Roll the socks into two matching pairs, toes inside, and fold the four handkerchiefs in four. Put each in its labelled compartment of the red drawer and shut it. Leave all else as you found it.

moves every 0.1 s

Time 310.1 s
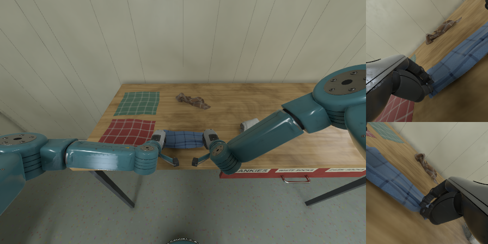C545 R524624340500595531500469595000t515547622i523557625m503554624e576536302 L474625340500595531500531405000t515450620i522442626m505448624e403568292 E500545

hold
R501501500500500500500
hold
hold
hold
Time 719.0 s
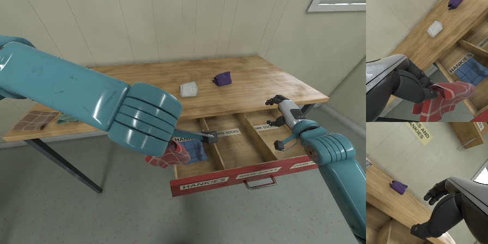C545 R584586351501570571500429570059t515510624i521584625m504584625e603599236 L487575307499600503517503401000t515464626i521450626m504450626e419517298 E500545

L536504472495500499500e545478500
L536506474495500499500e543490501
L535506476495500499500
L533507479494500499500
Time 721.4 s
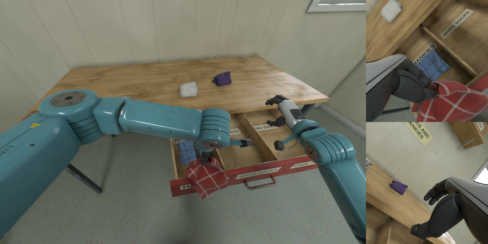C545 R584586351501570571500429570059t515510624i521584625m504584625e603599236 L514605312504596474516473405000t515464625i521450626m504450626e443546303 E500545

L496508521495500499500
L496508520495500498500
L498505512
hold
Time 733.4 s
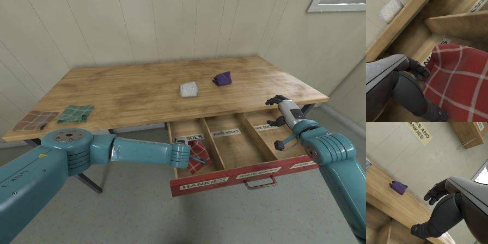C545 R584586351501570571500429570059t515510624i521584625m504584625e603599236 L497638337500600507501507400080t516503624i522409626m504408625e428569297 E500545

Lt499496501i500502500m500501500
Lt500490501i499505500m500503500
Lt500485501i499508500m500505500
Lt500484501i500508500m500505500
Lt500488500i500504500m500504500
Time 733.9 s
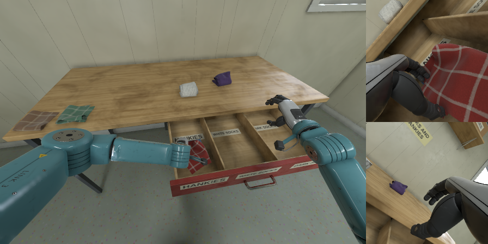C545 R584586351501570571500429570059t515510624i521584625m504584625e603599236 L498637336500600507501507400065t515495625i521416626m504413625e428569297 E500545

Lt501493500i500502500m500503500
Lm500503500
Li500502500m500504500
hold
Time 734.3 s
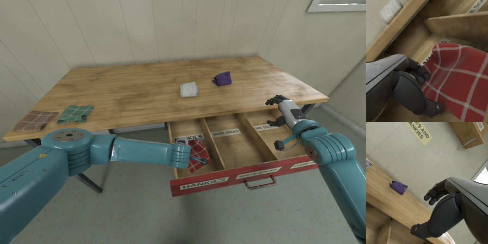C545 R584586351501570571500429570059t515510624i521584625m504584625e603599236 L498637336500600507501507400058t515491625i521418626m504417625e428569297 E500545

Lt500498500
hold
Lm500501500
L499502501
L499496501e500495502
L500489501
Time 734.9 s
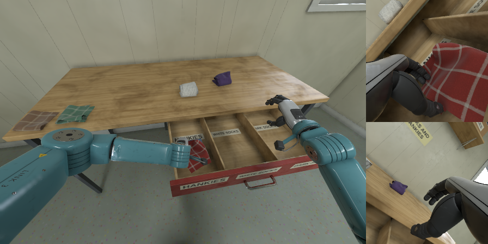C545 R584586351501570571500429570059t515510624i521584625m504584625e603599236 L498637336500600507501507400056t515490625i521419626m504419625e428568297 E500545

L501483501m500501500
L503479501500500500500
L503477501498499500500t500501500i500498500m500498500
L504476500496498500500m500498500
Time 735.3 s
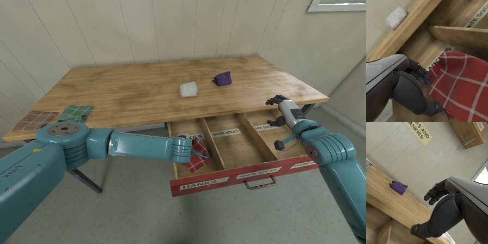C545 R584586351501570571500429570059t515510624i521584625m504584625e603599236 L498629336500600507502507400055t515489625i521419626m504419625e428565299 E500545

L505476500495498500500i500498500m500497500e504485505
L506477500495498500500t500497500i500503500m500502500e505484505
L505478500495497500500t500495500
L506479499495497500500t501485498i500509499m500506499
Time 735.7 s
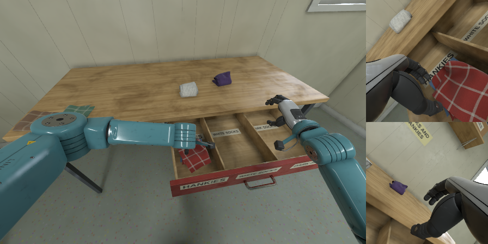C545 R584586351501570571500429570059t515510624i521584625m504584625e603599236 L501619336500600500505500400053t515487625i521420626m504419625e430559301 E500545

L505481499496498500500t500496500i500504500m500504500
L504485499497498500500t500493499i500506499m500504499
L503492499498499500500t500503500i500499500m500501500
L501498500t500502500
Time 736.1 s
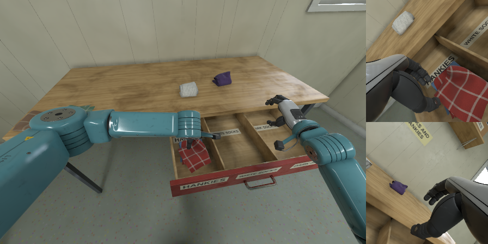C545 R584586351501570571500429570059t515510624i521584625m504584625e603599236 L502613336500600495508495400039t515479624i521426625m504424625e432556301 E500545

Lm500500501
hold
L499500499
L496502497501498502500i500501500m500501500
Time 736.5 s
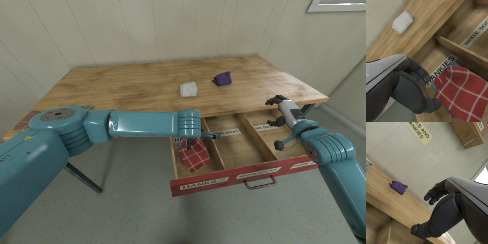C545 R584586351501570571500429570059t515510624i521584625m504584625e603599236 L502612335500600495508495400043t515482624i521424625m504424626e431556301 E500545

L493505495503497505500t500499500i500502500m500502499
L492508494504497507500t500495500i500503500
L492510494504496508500t500498500m500502500
L492514494504495508500t500495500i500503500m500502500
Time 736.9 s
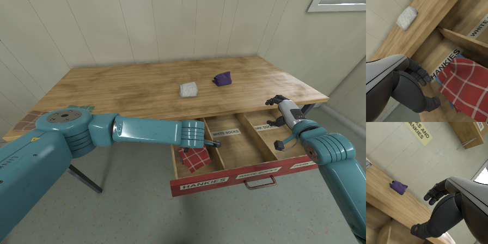C545 R584586351501570571500429570059t515510624i521584625m504584625e603599236 L498616333490599500514502401038t515479624i521427625m504426625e433557301 E500545

L493517495505495508500t501488498i500508499m500505500
L495520496505495509500t500499500i500501500m500501500e517507498
L497521497504495509500t500492498i500505499m500504499e519508498
L499523499503497505500t499506501i500497501m500499501e514511497
